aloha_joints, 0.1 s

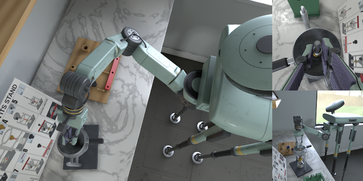R joints 24 104 -59 96 -68 83 -4, 647 332 234, 4 57 -82, 100 -7 0, 16. Torso joints 594. Base. Camera 428 382 1045, 4 -34 -94, -97 -26 5
[0.413, 1.807, -1.030, 1.677, -1.192, 1.452, -0.076, 0.14, 0.594, 0.000, 0.000, 0.000]

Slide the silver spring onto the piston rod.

[0.414, 1.807, -1.029, 1.677, -1.192, 1.451, -0.076, 0.25, 0.594, 0.000, 0.000, 0.000]
